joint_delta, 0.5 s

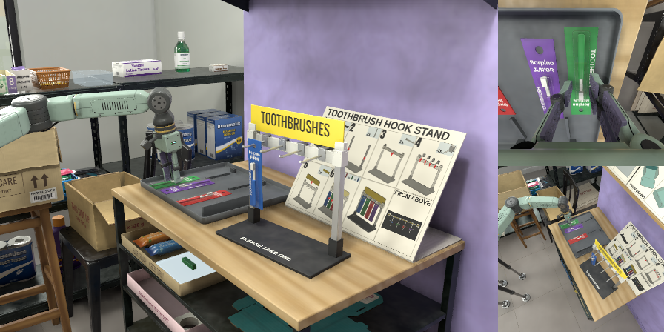R joints -51 97 88 76 87 87 148, 850 135 867, 13 2 -99, -10 99 0, 30. Torso joints 619. Base. Camera 304 -1253 1350, 49 82 -29, 86 -51 0

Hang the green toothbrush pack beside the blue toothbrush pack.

R499500500501500500500490 B500500500
